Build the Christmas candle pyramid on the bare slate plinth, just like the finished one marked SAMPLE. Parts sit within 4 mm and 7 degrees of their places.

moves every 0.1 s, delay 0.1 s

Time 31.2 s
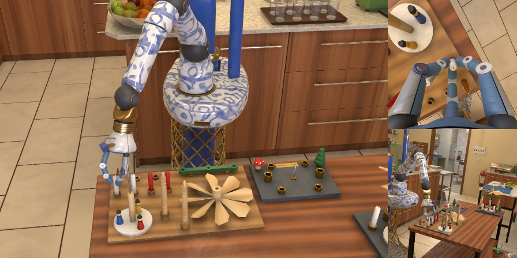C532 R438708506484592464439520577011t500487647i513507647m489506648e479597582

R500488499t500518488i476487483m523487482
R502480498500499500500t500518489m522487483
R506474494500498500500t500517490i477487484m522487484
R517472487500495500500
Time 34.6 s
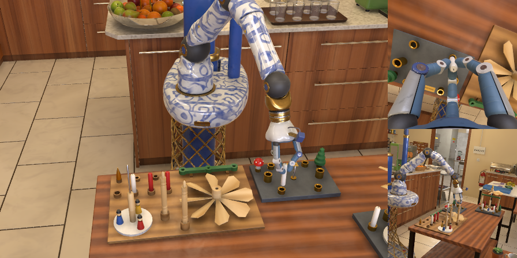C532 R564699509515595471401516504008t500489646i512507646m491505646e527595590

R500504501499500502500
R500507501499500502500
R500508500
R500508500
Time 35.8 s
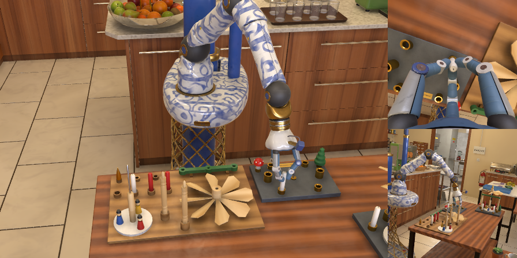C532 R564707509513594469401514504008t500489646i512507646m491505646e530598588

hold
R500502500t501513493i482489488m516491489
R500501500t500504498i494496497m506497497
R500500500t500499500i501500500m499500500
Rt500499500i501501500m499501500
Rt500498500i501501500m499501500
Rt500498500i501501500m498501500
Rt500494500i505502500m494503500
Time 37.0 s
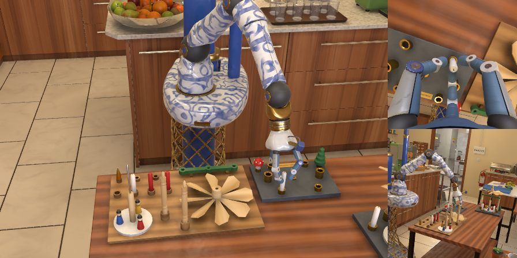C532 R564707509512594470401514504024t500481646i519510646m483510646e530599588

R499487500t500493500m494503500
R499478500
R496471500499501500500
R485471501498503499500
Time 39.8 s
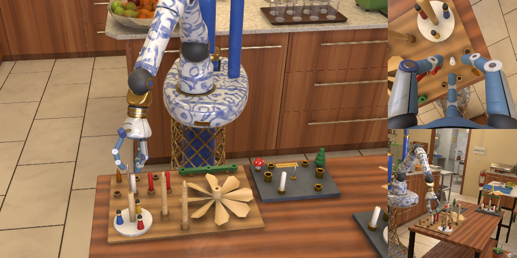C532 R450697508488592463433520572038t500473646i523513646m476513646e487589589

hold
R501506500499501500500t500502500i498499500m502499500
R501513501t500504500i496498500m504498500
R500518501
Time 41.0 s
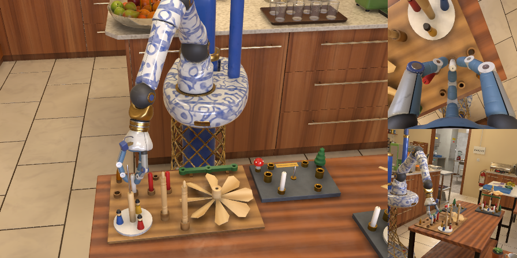C532 R450708508487591462434521572018t500483646i515509647m485509646e483594584

Rt500504501i496497500m504498500
R500498500t500502501i498499500m504498500
R500494500t500503498i494497496m505497497
R500487500t500510494i485492490m514492491
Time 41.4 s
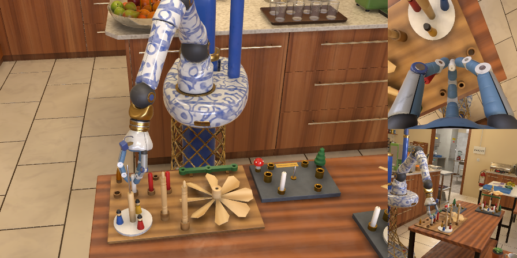C532 R450708508487591462434521572012t500486647i512507648m488507647e484594585

R503479497t500517489i477487483m521487484
R507474493500498500500t500518490i477487484m522487485
R518473485501495500500i478487485m521488485
R529476481501493501500t500516491
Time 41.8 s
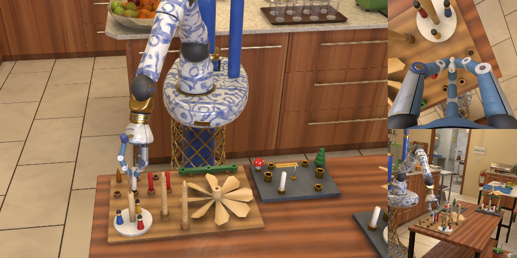C532 R452700507488591461433521571008t500487645i510506645m490506645e487591588

R542482485499491501500
R550489494498490501500
R554495503498490501500
R555498508498489501500
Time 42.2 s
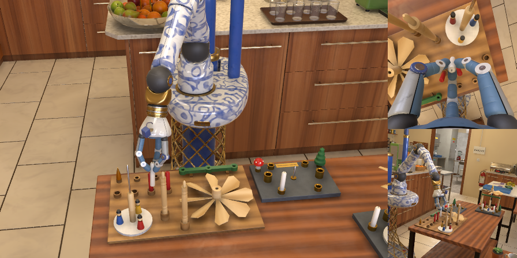C532 R469692501492591459424520562008t500487645i510506646m490506645e495588590

R555499511498489501500
R554499513498488500500
R554499513499488500500
R554500513500488500500
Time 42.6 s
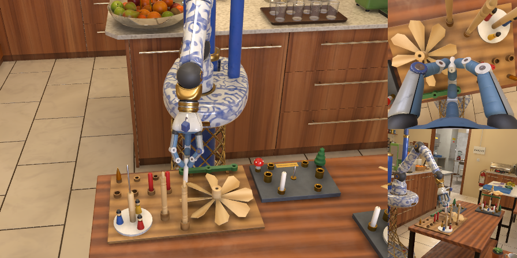C532 R493691506497589455414521547008t500487645i510506646m490506645e503584597

R555501513501488499500
R554501512500488499500
R554501511500488499500
R555502511501488499500
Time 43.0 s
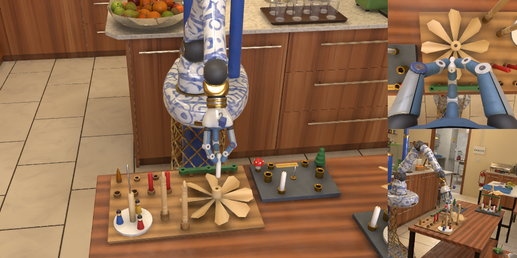C532 R517692512505589455407521531008t500487645i510506646m490506645e509582601

R555502510502488499500i479486485e510502500
R555502509502488499500
R554502507503488500500
R555503506504489501500
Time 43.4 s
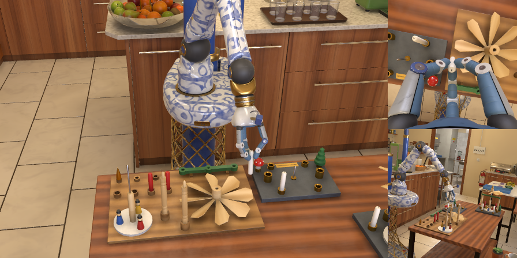C532 R542692516514590459403521515008t500487645i510506646m490506645e515583602

R556503501504490501500
R556503496504490501500
R555504490503491501500
R553505486503492501500
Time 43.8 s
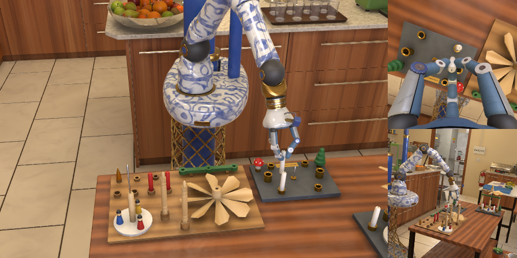C532 R566694518518593467402519500008t500487645i510506646m490506645e525589598

R548507486502493500500
R542509488501494500500
R530507492500496500500
R518505496499498499500
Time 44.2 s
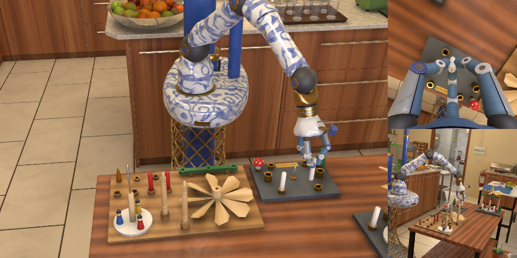C532 R588697513519594473402517491008t500487645i510506646m490506645e536600590

R508502499499499499500
hold
hold
hold
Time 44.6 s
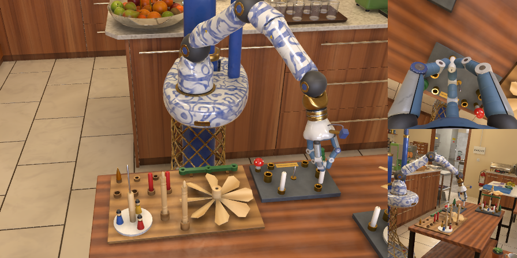C532 R593699512520594473402517488008t500487645i510506646m490506645e539603589

hold
R498502500501500500500
R498505501502500500500
R498507501503500499500
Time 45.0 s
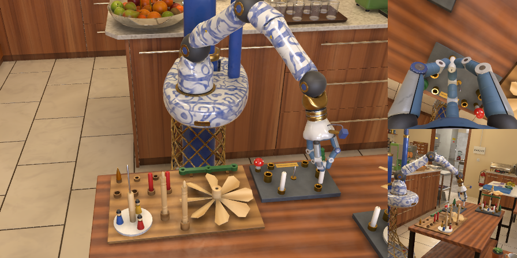C532 R592699512520594473402517489008t500487645i510506646m490506645e539603589

R499509501t500517490i480486485
R499509501501500500500
R500508501
R500507500
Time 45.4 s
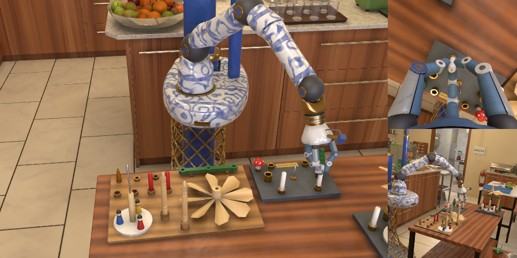C532 R592703512520595476402518489008t500487645i510506646m490506645e539605587

R500507500
R499508500
R500510500
R500509500
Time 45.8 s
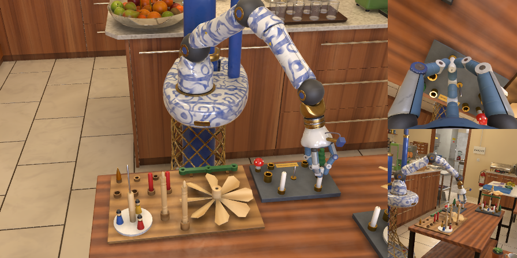C532 R592705512520595476402518489008t500487645i511505646m490506645e539606586

R500507500m519489487
hold
R500504500
hold
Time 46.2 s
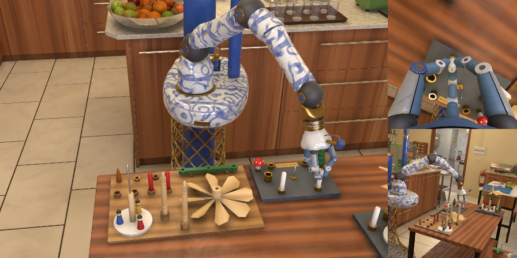C532 R592707512521595476402518489008t500487645i511505646m490506645e539607586

hold
R499502500t500509496i489493494m510494495
R499501500500500500500t500499500i499500500m501500500
R500500500i501500500m499500500
Rt500499500i501501500m499501500
Rt500499499i501501499m498501499
Rt500498499i502501499
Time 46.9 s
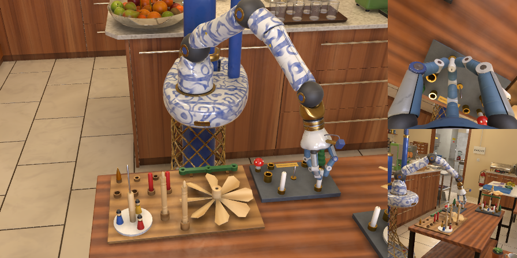C532 R592707512521595476402518489013t500485646i513507646m488507645e539607586

Rt500496500i503502500m497502500
Rt500497500
Rt500498501i504502501m496502501
R499499500t500497501i504503501m495503501
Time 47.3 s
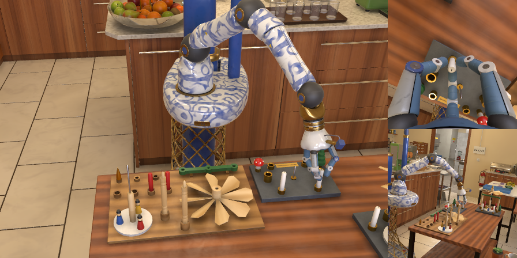C532 R592707512521595476402518489019t500481645i515508646m486509645e539607586

R499494500t500492501i508505501m491505501
R500487500
R499478500
R495471500500501500500t500497500
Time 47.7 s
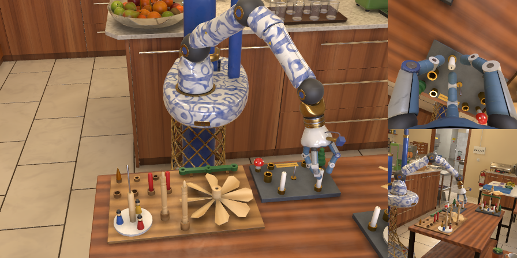C532 R592703512521595476402518489035t500474646i522512647m478513646e539606587

R483471500499504499500
R470476500498506499500
R457484501496508498500
R449490502495509497500
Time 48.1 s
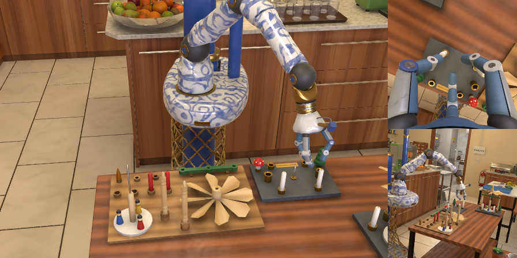C532 R582692512520594472402520495038t500472646i524513647m477514646e534598591

R445495502494510498500
R444498501494511499500
R445499501495512499500
R445500501496512500500
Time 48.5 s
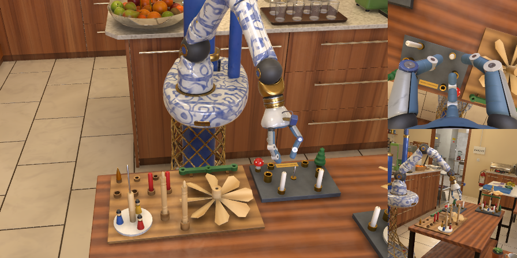C532 R559690512519590460403524508038t500472646i524513647m477514646e523588598

R445500501498512501500
R446500501499513502500
R446500500500513502500
R446501501500513501500e485496502
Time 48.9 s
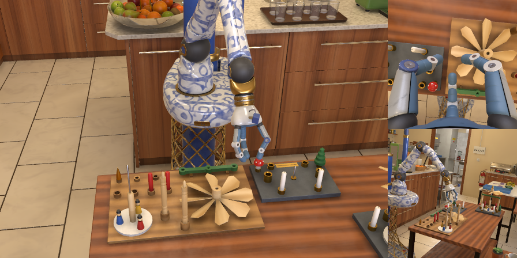C532 R534690512510589455406523525038t500472646i524513647m477514646e516583602

R445501500500513501500
R445500500501512501500
R446501500503512501500
R445501500503512501500
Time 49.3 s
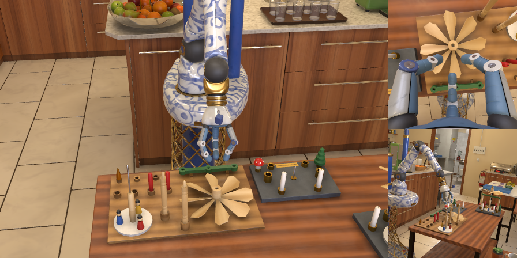C532 R510690511501589455412523543038t500472646i524513647m477514646e509582602

R445501500503511500500
R446502500504510499500
R445504499504510500500
R446506498502509500500
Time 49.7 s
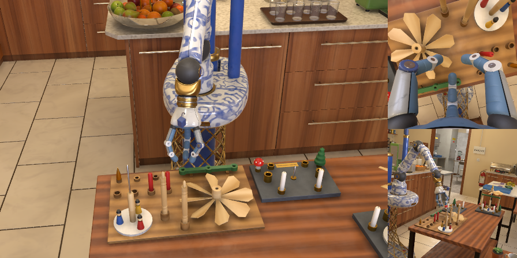C532 R486691511494591460421520558038t500472646i524513647m477514646e502582599

R452509498501507500500
R459512499500505500500
R471510498500503500500
R483507499500502500500
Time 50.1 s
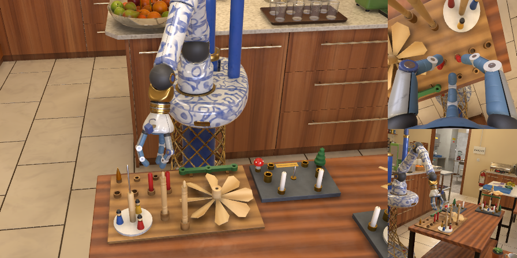C532 R466695510491592462427520565038t500472646i524513647m477514646e494586594

R493503500
hold
hold
hold
R500506500499500500500t500504500i495497499m504497500
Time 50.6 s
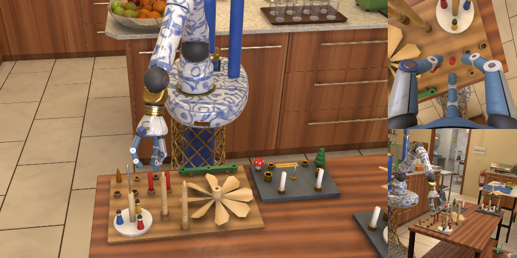C532 R463697510491592462428520566038t500472646i524513647m477514646e492587592

R500513500
R500519500499500500500t500504500i495497500
R501521500t500504500i496498500m504498500
R500519500t500504500i496498500m504498500
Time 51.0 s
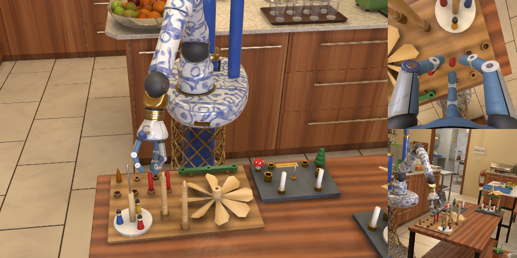C532 R463703510491592461428520566029t500476646i519510647m480511646e490589589

R500515500499500500500t500504500i495498500m504498500
R500508500t500504500i496498500m504498500
Rt500504500i496498500m504498500
Rt500504500i496497500m504498500
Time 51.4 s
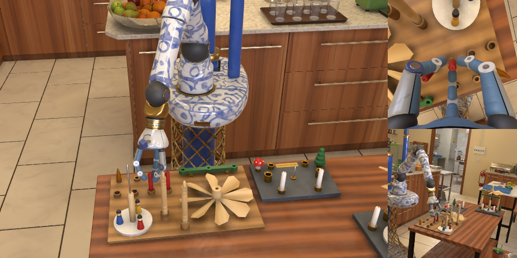C532 R463708510491591460428521566019t500481646i514508647m484509647e488591587

Rt500504500i496497500m504497500
Rt500504500i495497500m504497500
Rt500500501i499500500m502499500
Rt500506497i491495495m509495495
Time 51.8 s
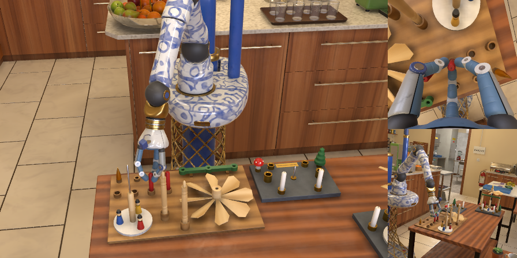C532 R463708510491591460428521566012t500485647i511506648m487507647e488591587

R500494500t500514492i482490487m518490488
R500487501t500519489i476486482m524487483
R502480504500499500500i477487483m522487484
R506475509501497500500i478487484
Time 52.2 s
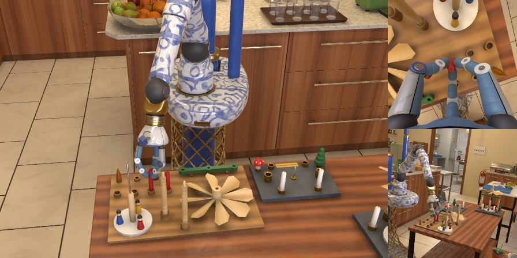C532 R463704510491591460428521566008t500487646i510505646m489506646e489590588

R515475520502494501500
R526478529502491501500
R538482530501489500500
R546487525501488500500
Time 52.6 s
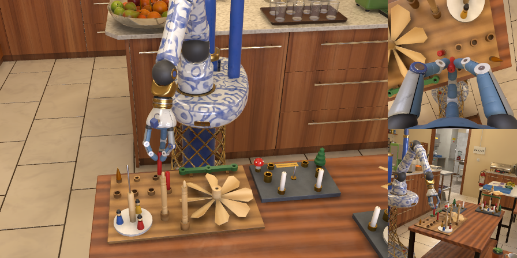C532 R472694520494592461421519558008t500487645i509506646m489506646e493582599

R552491519500487500500
R554492515500486500500
R554493513500486500500
R554493512501486500500
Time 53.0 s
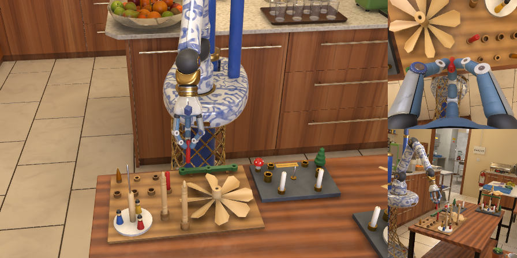C532 R494690528501592460411519541008t500487645i509505646m489506646e499577611

R555494511501486499500
R555494511500485499500
R554494510500485499500
R555495510501486499500
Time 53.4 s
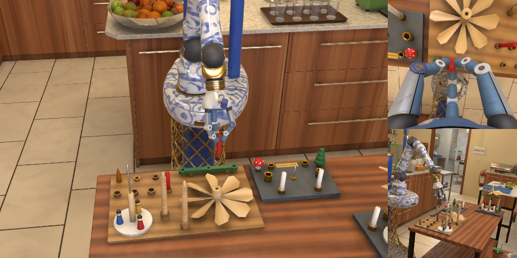C532 R518687533509592461404519521008t500487645i509505646m489506646e503575617

R555496509502487499500
R555498509503487500500
R554503508503487500500e512505488
R551510507503487500500
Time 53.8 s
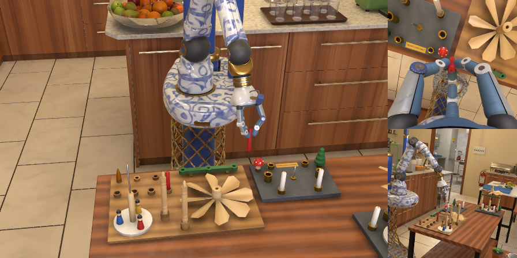C532 R543686538516593467402518502008t500487645i509505646m489506646e507576617

R539520504502490500500
R528527501501493500500i479487485
R517524499500495500500
R508516499500497499500
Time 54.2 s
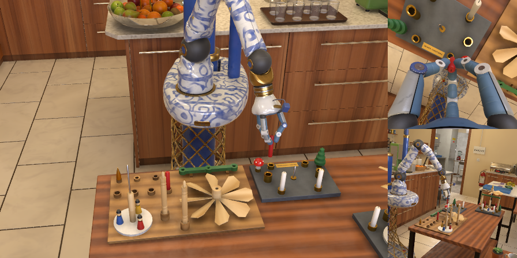C532 R558696540519594472402517489008t500487645i509505646m489506646e515580609

R503507500
R500502500
R500500500500500500500
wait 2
R499502499502500501500
